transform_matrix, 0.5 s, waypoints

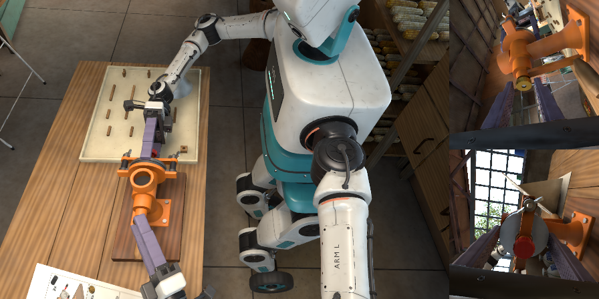R 444 134 159, 2 100 0, 0 0 -100, 88. L 447 291 160, 47 -87 14, 29 0 -96, 38. Base. Camera 306 577 835, -6 -59 -80, -100 2 6
right matrix: 1.000 -0.003 0.017 0.444 -0.017 -0.001 1.000 0.134 -0.003 -1.000 -0.001 0.159; gripper: 0.088
left matrix: -0.837 0.287 0.465 0.447 -0.487 -0.003 -0.874 0.291 -0.249 -0.958 0.142 0.160; gripper: 0.038
base: 0.000 0.000 0.000

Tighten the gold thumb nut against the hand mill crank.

right matrix: 1.000 -0.003 0.017 0.444 -0.017 -0.002 1.000 0.134 -0.003 -1.000 -0.002 0.159; gripper: 0.078
left matrix: -0.808 -0.379 0.451 0.447 -0.489 0.005 -0.872 0.291 0.329 -0.925 -0.190 0.160
